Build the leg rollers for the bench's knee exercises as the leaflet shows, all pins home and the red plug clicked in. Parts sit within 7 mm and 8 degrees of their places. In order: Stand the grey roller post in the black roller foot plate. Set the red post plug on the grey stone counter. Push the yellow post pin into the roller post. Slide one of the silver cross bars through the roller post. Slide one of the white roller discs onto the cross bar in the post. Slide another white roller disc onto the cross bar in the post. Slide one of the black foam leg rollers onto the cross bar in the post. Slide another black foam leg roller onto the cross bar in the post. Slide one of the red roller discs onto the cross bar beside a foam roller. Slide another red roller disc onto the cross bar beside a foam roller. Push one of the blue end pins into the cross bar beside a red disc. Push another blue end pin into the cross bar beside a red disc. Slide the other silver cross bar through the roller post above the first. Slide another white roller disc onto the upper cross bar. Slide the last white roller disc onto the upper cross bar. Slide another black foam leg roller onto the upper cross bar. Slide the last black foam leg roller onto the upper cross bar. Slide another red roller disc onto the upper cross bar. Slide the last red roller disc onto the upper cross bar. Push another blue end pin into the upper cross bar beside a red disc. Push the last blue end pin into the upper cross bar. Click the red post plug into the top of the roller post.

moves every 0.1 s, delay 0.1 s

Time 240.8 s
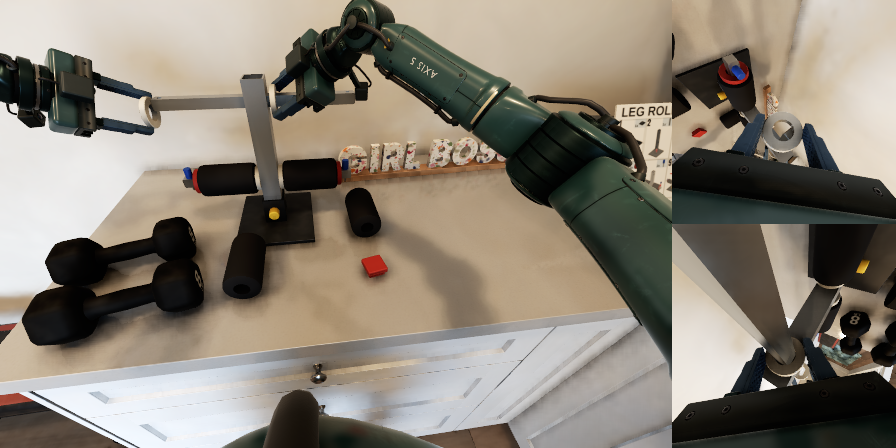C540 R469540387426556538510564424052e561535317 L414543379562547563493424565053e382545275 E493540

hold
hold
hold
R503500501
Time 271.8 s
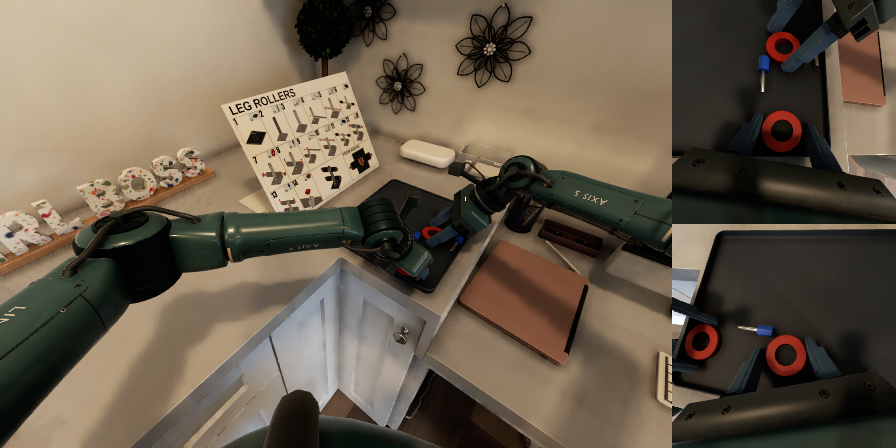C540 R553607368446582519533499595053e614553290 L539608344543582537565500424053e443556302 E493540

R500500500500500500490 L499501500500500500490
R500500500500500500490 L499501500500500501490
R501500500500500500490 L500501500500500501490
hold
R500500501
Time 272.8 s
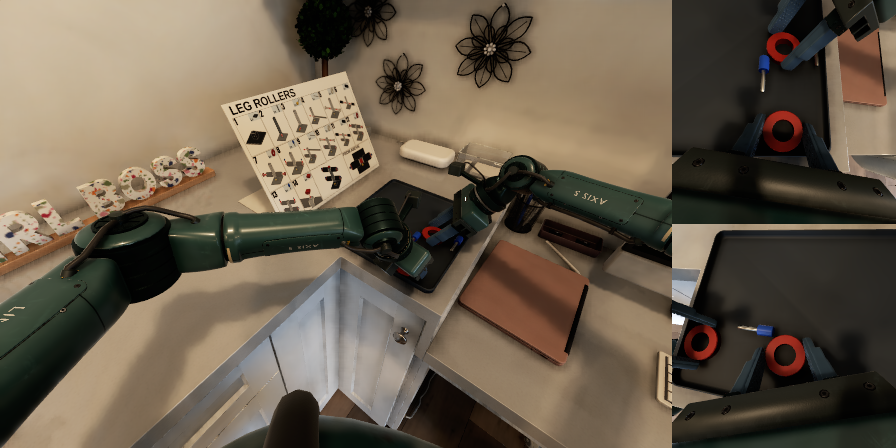C540 R553607368446582519532499595052e614553290 L538608344543582537565500424052e442555302 E493540

R499471500498502502500 L488461502497496495500
R496470501495504503500 L477461502494493492500
R492470503490509506500 L465462504491490487500e457489497
R488472505484514509500 L457463505489487484500e449495492
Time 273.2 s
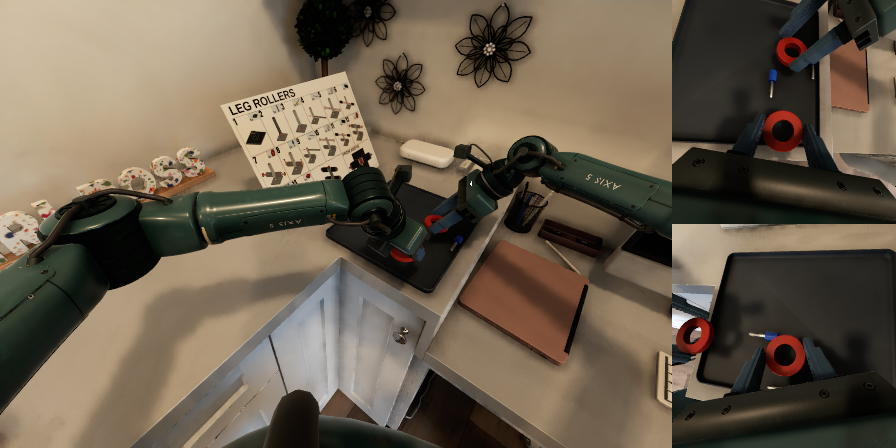C540 R553597369445581518535503593052e614550290 L533594345546581536569493428052e436551303 E493540

R487474506481517511500 L453463506488485483500
R486475506481518512500 L453464506487486483500
R487475505481518512500 L454463506487486483500
R487474506481518512500 L454463506488486483500
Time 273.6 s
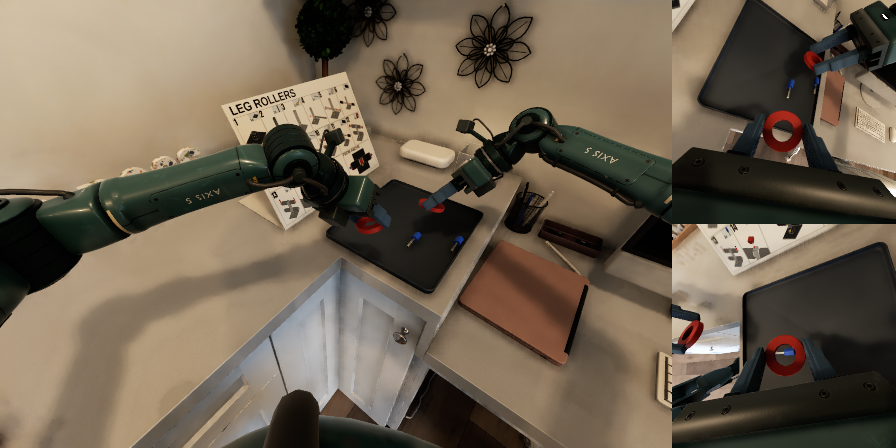C540 R547586371436576511553533578052e611547295 L514578347558574534577464447052e414550298 E493540

R487474506481518512500 L453463507488486484500
R486474507481518512500e494492506 L452463507488486483500
R486474507481518512500 L454463507488486483500
R487474507481518512500 L453463507488485483500
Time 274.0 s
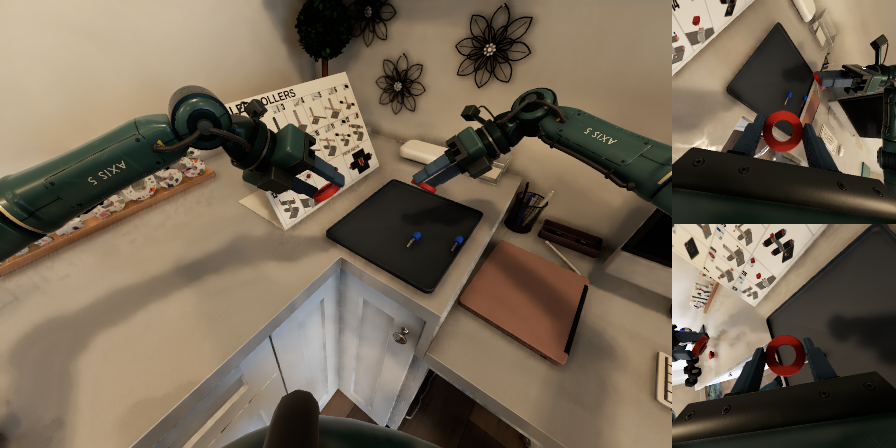C540 R542575373426567509561561550052e608545298 L494562350568564534573438471052e398550289 E493540

R487474507481518512500 L453463507488486483500
R487473508480518512500 L452462508487486483500
R487473508480518512500 L451462508487486483500
R487474508480518512500 L452462508488485483500
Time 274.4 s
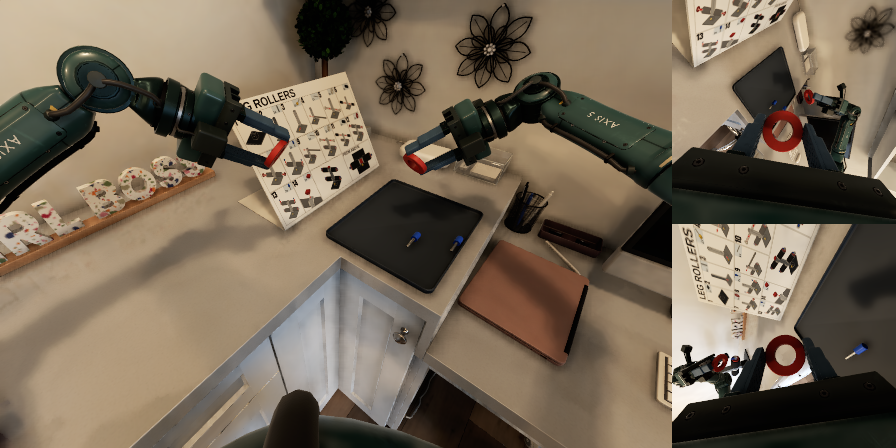C540 R536563376418556511557581513052e606543299 L474546353575553539558418499052e387549280 E493540

R487475508481518512500 L452463508488485484500
R487474508481518512500 L452463508488486484500
R488475508481518512500 L451462508488486483500
R489476508481517511500 L452463508489486483500
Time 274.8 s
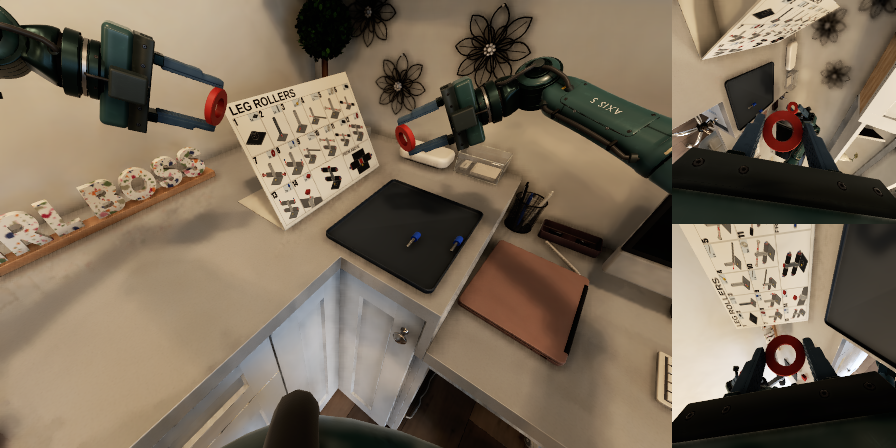C540 R531552379413546519541588475052e605540300 L453530356578542547534409525052e380546273 E493540

R491478507483515510500 L455466507489487485500
R491481506486514509500 L459469507490488486500
R493484506488512508500 L464474506492489488500
R495487505490509506500 L470478505493491490500
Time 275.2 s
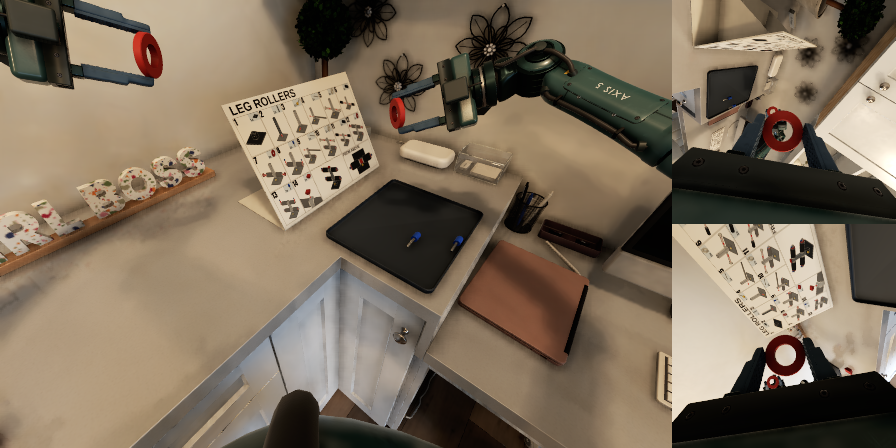C540 R526543382412539528519582446052e605537300 L434516359577532556506410544052e378542269 E493540

R497492503494505504500 L482486503496494494500
L494495502
hold
hold
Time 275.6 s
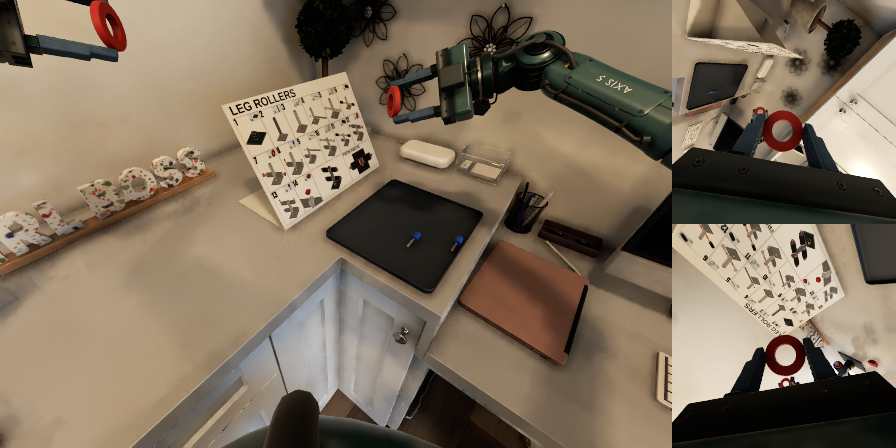C540 R525539384412536532509577437052e605536300 L425509361574529560493413549052e377540268 E493540

B500501501
B497504507
B493510518
B488518531
